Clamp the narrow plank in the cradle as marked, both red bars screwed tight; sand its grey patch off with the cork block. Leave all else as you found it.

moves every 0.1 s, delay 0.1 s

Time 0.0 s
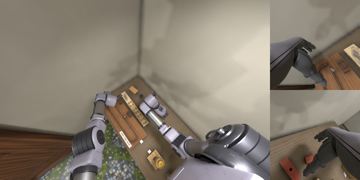C563 R554715310498600505592504461096t515488623i526605624m505606625r484606622l460602603e566653246 L448708333500600500563500422096t515512623i526395624m505394625r484394622l460398603e460607249 E462563

hold
R496501500500498504500
R489504500501495511500
R485504499502492516500
R484502498502491517500
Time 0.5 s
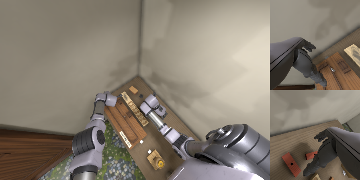C563 R551716310488599505593513465096t515488623i526605624m505606625r484606622l460602603e567653245 L448708333500600500563500422096t515512623i526395624m505394625r484394622l460398603e460607249 E462563

R483500498503492517500
R482499499503492516500
R481497498503492516500
R481495498504492516500
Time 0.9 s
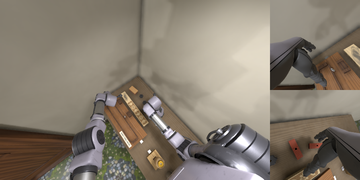C563 R543716309464593506591536478096t515488623i526605624m505606625r484606622l460602603e571652240 L449708333500600500563500422096t515512623i526395624m505394625r484394622l460398603e460607249 E462563

R482493498504492515500
R481491498505492516500
R481488498505492516500
R481486497505492516500
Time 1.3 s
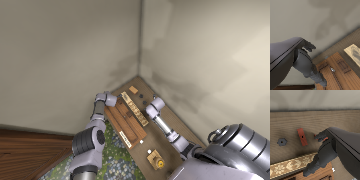C563 R535713309446584506583554489096t515488623i526605624m505606625r484606622l460602603e575652235 L448708333500600500563500422096t515512623i526395624m505394625r484394622l460398603e460607249 E462563

R480484497506492515500
R480482497507492515500
R481480496507493515500
R482477496507493516500
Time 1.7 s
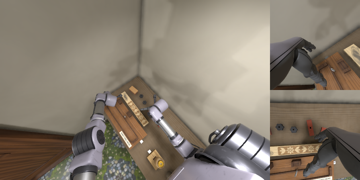C563 R525704307427568505568573505096t515488623i526605624m505606625r484606622l460602603e579650230 L448708333500600500563500422096t515512623i526395624m505394625r484394622l460398603e461607249 E462563

R482475495507493516500
R482473495508493516500
R483471494509493515500
R484469494509493515500
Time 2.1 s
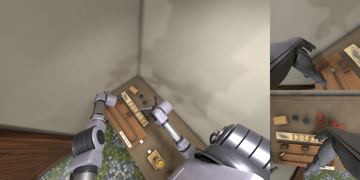C563 R517693305413549503549585519096t515488623i526605624m505606625r484606622l460602603e584648225 L448708333500600500563500422096t515512623i526395624m505394625r484394622l460398603e460607249 E462563

R485467494509494515500
R486465494509495515500
R487463493509495516500
R488463492509495515500
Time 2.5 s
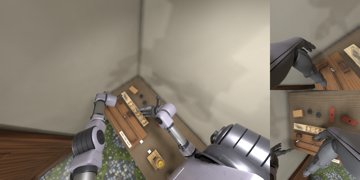C563 R510678302404529501528590534096t515488623i526605624m505606625r484606622l460602603e588646220 L448708333500600500563500422096t515512623i526395624m505394625r484394622l460398603e460607249 E462563

R491467493508496513500
R493472494507497511500
R496479496505498508500
R498486497503499505500
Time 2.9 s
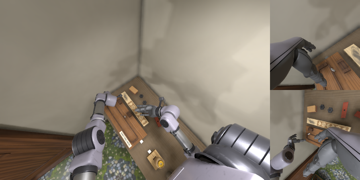C563 R507664299401512498510589545096t515488623i526605624m505606625r484606622l460602603e592643216 L448708333500600500563500422096t515512623i526395624m505394625r484394622l460398603e460607249 E462563

R498492498502499503500
R499496499
hold
hold
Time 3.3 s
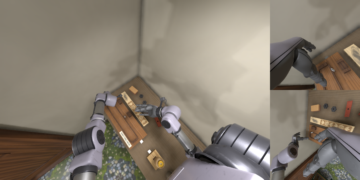C563 R506661298400508497506588547096t515488623i526605624m505606625r484606622l460602603e593643215 L448708333500600500563500422096t515512623i526395624m505394625r484394622l460398603e460607249 E462563

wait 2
Lr501511501l501502501
Lr504542494l505524507
Lr505563467l511553495
Lr503550447l512560467
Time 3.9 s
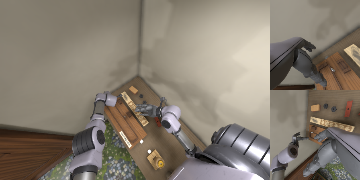C563 R506661298400508497506588547096t515488623i526605624m505606625r484606622l460602603e593643215 L448708333500600500563500422096t515512623i526395624m505394625r487424620l464413609e460607249 E462563

Lr501522458l507538454
Lr500504480l501510466
Lr500501493l499498485
Lr500500495l500499494
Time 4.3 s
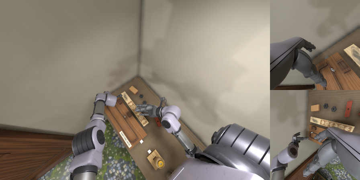C563 R506661298400508497506588547096t515488623i526605624m505606625r484606622l460602603e593643215 L448708333500600500563500422096t515512623i526395624m505394625r489461571l473463564e460607249 E462563

Lr500499496 B500501498
B499502494
Ll500500499 B498505487
B496508479
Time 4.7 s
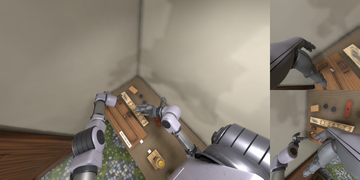C563 R506661298400508497506588547096t515488623i526605624m505606625r484606622l460602603e593643215 L448708333500600500563500422096t515512623i526395624m505394625r489460566l473463560e461607249 E462563

B495510472
B495513466
B494515461
B493517454
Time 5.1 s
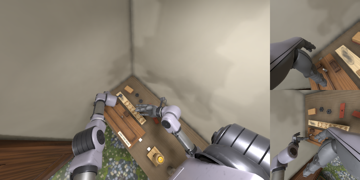C563 R506661298400509497506588547096t515488623i526605624m505606625r484606622l460602603e593643217 L449708333500600500563500422096t515512623i526395624m505394625r489460566l473462560e460607249 E462563

B492520447
B491522442
B491524437
B490525433
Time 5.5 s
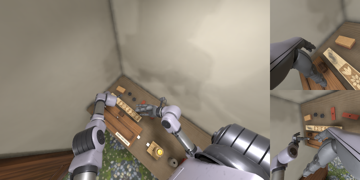C563 R506661298400509497506588547096t515488623i526605624m505606625r484606622l460602603e593643216 L449708333500600500563500422096t515512623i526395624m505394625r489460566l473462560e461607249 E462563

B490527428
B489529425
B489530422
B488531418
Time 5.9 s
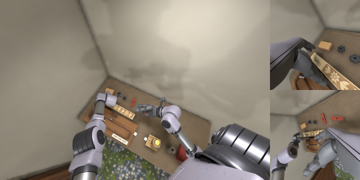C563 R506661298400509497506588547096t515488623i526605624m505606625r484606622l460602603e593643216 L449708333500600500563500422096t515512623i526395624m505394625r489460566l473462560e460607249 E462563

B488532416
B488533413
B488533414
B488533413
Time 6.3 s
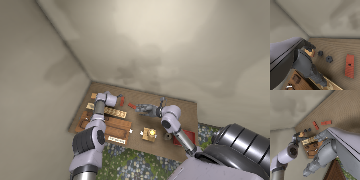C563 R506661298400509497506588547096t515488623i526605624m505606625r484606622l460602603e593643216 L449708333500600500563500422096t515512623i526395624m505394625r489460566l473462560e461607249 E462563

B488534412
B488534411
B488534412
B488532414
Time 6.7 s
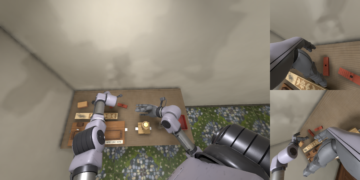C563 R506661298400509497506588547096t515488623i526605624m505606625r484606622l460602603e594643219 L449708333500600500563500422096t515512623i526395624m505394625r489460566l473462560e460607249 E462563

B488532417
B488531418
B489530422
B489528426
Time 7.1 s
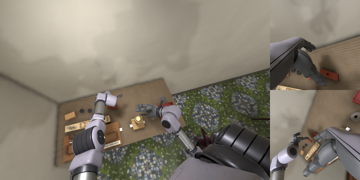C563 R506661298400509497506588547096t515488623i526605624m505606625r484606622l460602603e594643219 L448708333500600500563500422096t515512623i526395624m505394625r489460566l473462560e460607249 E462563

B490527430
B490525433
B491524437
B492521443
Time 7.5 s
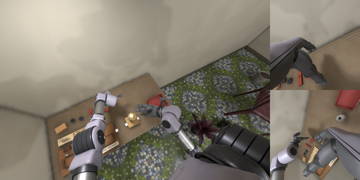C563 R506661298400509497506588547096t515488623i526605624m505606625r484606622l460602603e593643218 L448708333500600500563500422096t515512623i526395624m505394625r489460566l473462560e460607249 E462563

B492519449
B493517455
B494514462
B495512468
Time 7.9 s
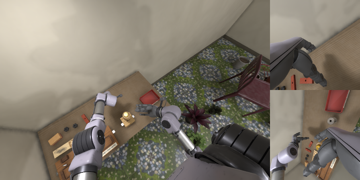C563 R506661298400509497506588547096t515488623i526605624m505606625r484606622l460602603e593643217 L449708333500600500563500422096t515512623i526395624m505394625r489460566l473462560e460607249 E462563

B496510474
B497507481
B498504488
hold
